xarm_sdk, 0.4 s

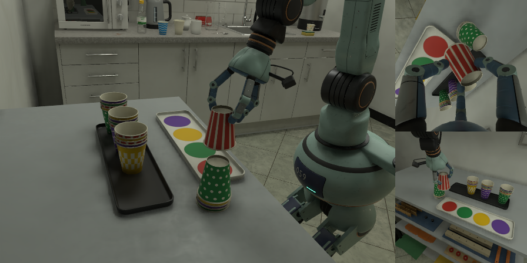R 423 96 1032, 40 8 -91, 89 18 41, 56, tips 0 -34 146, 33 18 146, -31 17 146. Base. Camera 756 667 1306, -37 -82 -44, -92 38 7
arm.set_servo_cartesian([423.1, 96.2, 1032.2, 156.0, 0.2, 101.6])
arm.set_gripper_position(333)
arm.move_thumb(0.0, -34.4, 145.6)
arm.move_index(32.8, 17.6, 145.9)
arm.move_middle(-31.5, 17.5, 146.2)
base.move(0.0, 0.0, 0.0)

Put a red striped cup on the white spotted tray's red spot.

arm.set_servo_cartesian([397.8, 47.5, 964.3, 156.1, 0.4, 97.3])
arm.set_gripper_position(314)
arm.move_index(30.4, 17.2, 145.4)
arm.move_middle(-29.3, 17.1, 145.7)
base.move(-0.1, 0.0, 0.0)
